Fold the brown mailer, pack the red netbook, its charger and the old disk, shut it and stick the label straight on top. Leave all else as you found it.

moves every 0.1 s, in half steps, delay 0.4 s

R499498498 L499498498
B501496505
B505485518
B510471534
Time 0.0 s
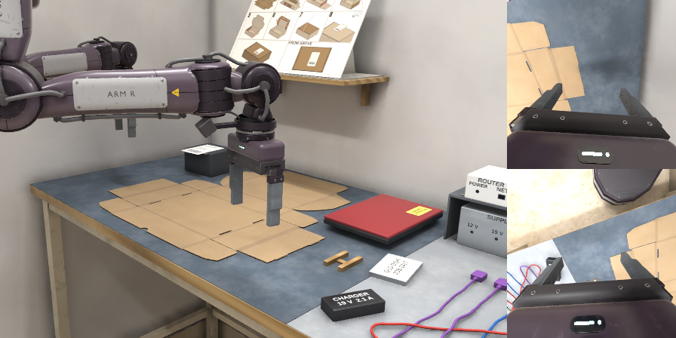C516 R501579457500600500449500586110e414526430 L411576610500600500449500586110e364526533

B514459547
B516452555
B517450558
B516454555
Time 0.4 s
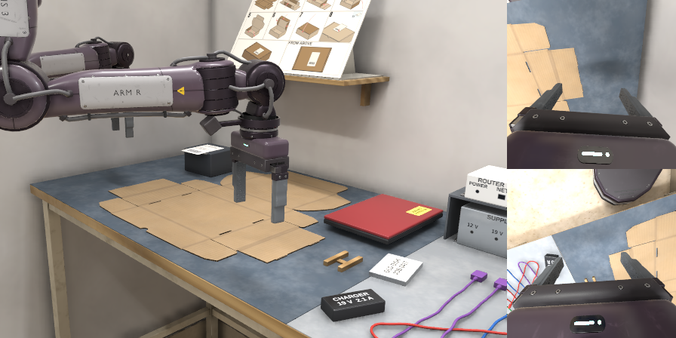C516 R506578460500600499445501583110e422526428 L407577608500600499445501583110e366526528

B514462546
R491496504 B510473533
B504487516
hold
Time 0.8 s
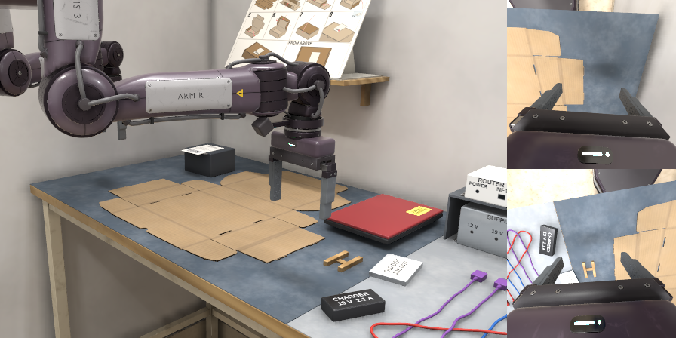C516 R526579467500600500431500573110e446526423 L403576596499600500431500573110e374526511

hold
hold
hold
hold
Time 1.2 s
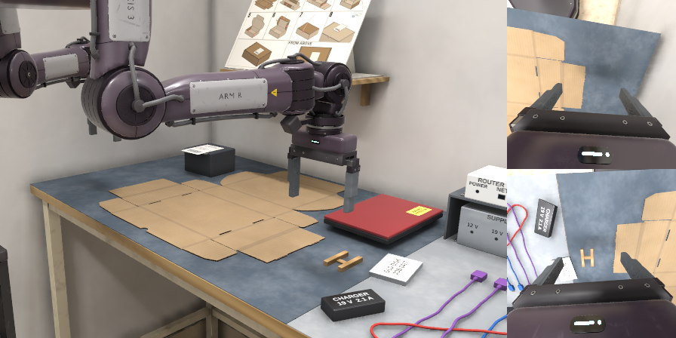C516 R531579472500600500427500568110e455526422 L401576594500600500427500568110e378526506

hold
L499498498
hold
hold
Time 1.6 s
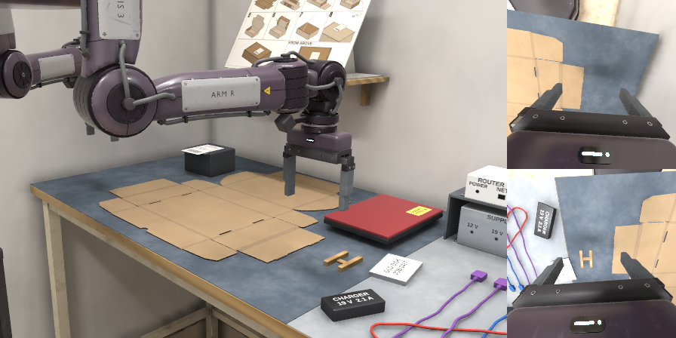C516 R530579472500600500427500568110e454526422 L400576594500600500427500568110e377526506

R532476525503484486500 L502456532511516511497
R563458547504470474500 L510418559520528522500e448490567
R549468534502478480500 L508440544513520516500e457490557
Le482496525
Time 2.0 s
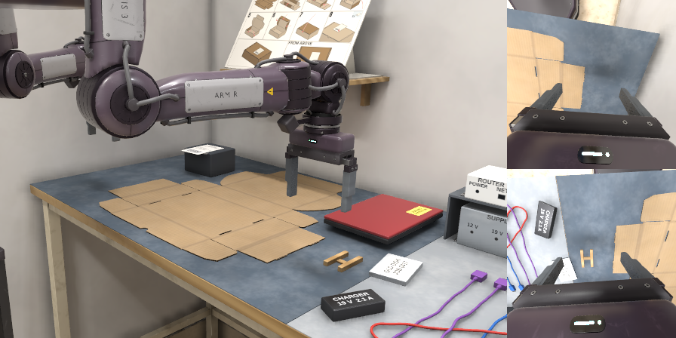C516 R530579472500600500427500568110e454526422 L400576594500600500427500568110e377526506

R499496498502498499496 L499496498501502502496
R519478514502488490500 L502462514509512511500
R550456542505474476500 L508420544522528526500e455474573
R548460541504476479500 L510430544518526523500e459470572
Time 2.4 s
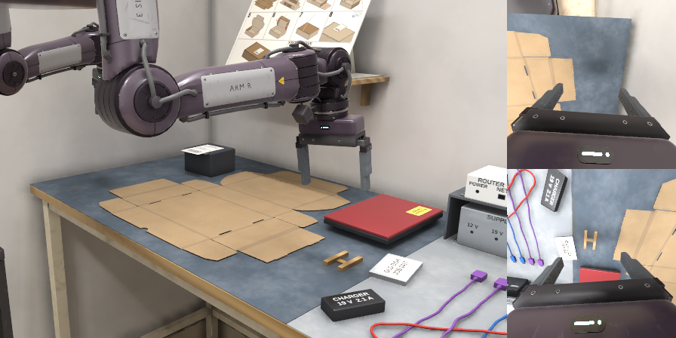C516 R539573479513599502418509557110e461526422 L401565603490599509438487577107e369525516

R521484519501490491500 L505472517506510510500e481482538
R503496503501498497500 L501494502e494494516
R510486509501492493500 L502476506508508508495e486486528
R534458535502476480500 L509434527520524526500e468462563
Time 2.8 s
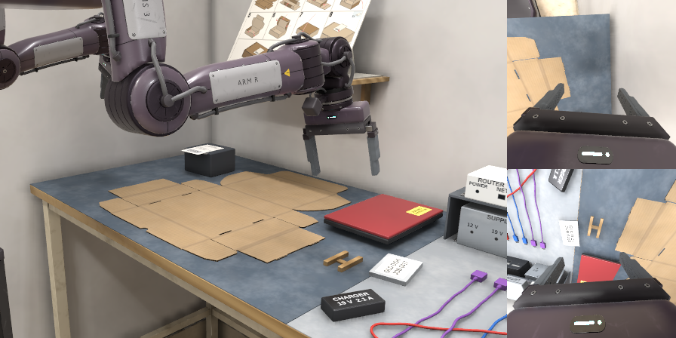C516 R547566486523597507413518545106e466526422 L403553609479595522453471583103e362521527

R541450546503472475500 L511426532522528532500e466450575
R524474527501484487500 L506460519511516517500e483466548
R507494506 Le495486519
R504490505503496497496 L500490500503504503495
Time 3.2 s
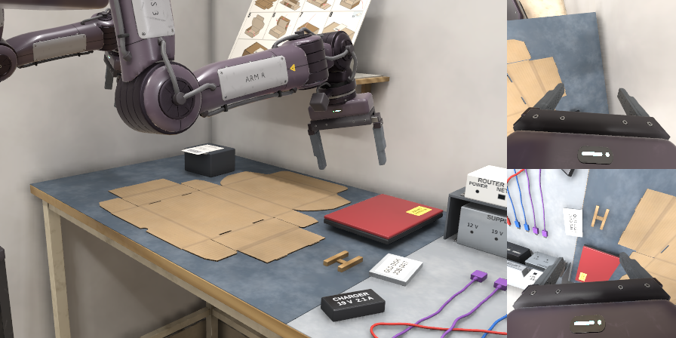C516 R551562490531595510410525537106e470525422 L404546613471591531464460584103e357516535

R521464530502480484500 L505458513515516520500
R539438557501464471493 L513432525524530537496e481432573
R543426571501456465500 L514432529527534543500e481416579
R538424575500452463492 L513444525523532540495e487416568
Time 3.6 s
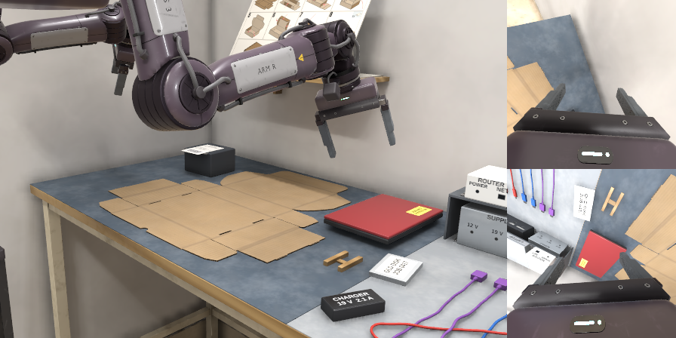C516 R554558495536592514410531530106e473525422 L405541616466586539475452584093e353511541

R529422575498450464500 L508458518523530538500e491426551
R518420575495446463495 L504468516520530537495e495436539
R508422575493440462500 L501482513515530535500
R500430572489438463495 L499492513511528532494
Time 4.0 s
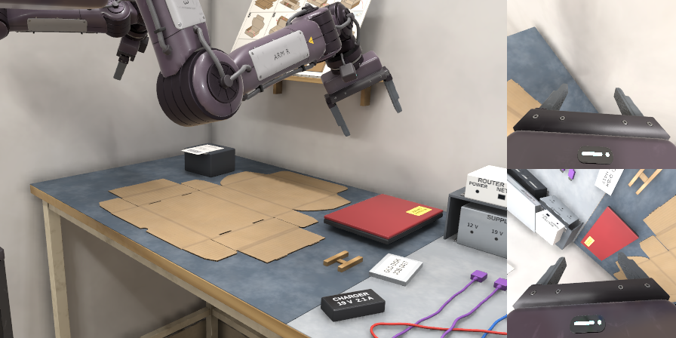C516 R562545508549583526413550506096e482522422 L408529621456567560507437577084e349498553

R491448560484438468500 L499506513507526527500
R484464544480440474495 L496518512502524525495
R481484523479444481500 L493530509497524523500
R481498506478450488495 L490538508493522520495
